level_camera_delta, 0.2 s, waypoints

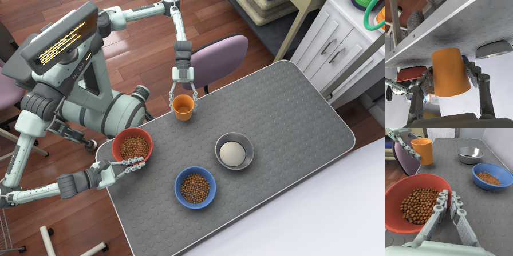R -185 870 213, 76 49 42, 39 16 -90, 6. L -24 875 441, 1 45 -89, 100 0 1, 72. Camera 1779, 1 93 38, 100 -1 0

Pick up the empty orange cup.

R500479500501500500494 L500480500500500500494
